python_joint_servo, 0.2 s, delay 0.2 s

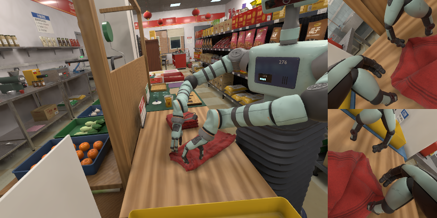R joints 58 44 -63 86 74 -54 29, 551 -114 869, -2 -1 -100, 77 64 -2, 47, tips 13 9 104, 18 69 105, 3 69 105. L joints 81 30 -92 85 61 -63 95, 540 5 879, -2 0 -100, -97 25 2, 47, tips 12 -10 104, 18 -69 105, 3 -69 105. Torso joints 294. Base. Camera 832 457 1333, -34 -86 -37, -91 41 -10
right.servo_j([1.008, 0.762, -1.102, 1.494, 1.286, -0.945, 0.513])
right.gripper.move(0.047)
right.move_thumb(0.013, 0.009, 0.104)
right.move_index(0.018, 0.069, 0.105)
right.move_middle(0.003, 0.069, 0.105)
left.servo_j([1.411, 0.521, -1.599, 1.479, 1.071, -1.095, 1.653])
left.gripper.move(0.047)
left.move_thumb(0.012, -0.010, 0.104)
left.move_index(0.018, -0.069, 0.105)
left.move_middle(0.003, -0.069, 0.105)
torso.move(0.294)
base.move(0.000, 0.000, 0.000)

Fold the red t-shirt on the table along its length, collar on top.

right.servo_j([1.057, 0.696, -1.103, 1.350, 1.341, -0.965, 0.484])
right.gripper.move(0.048)
right.move_middle(0.004, 0.069, 0.105)
left.servo_j([1.429, 0.439, -1.611, 1.341, 1.130, -1.076, 1.641])
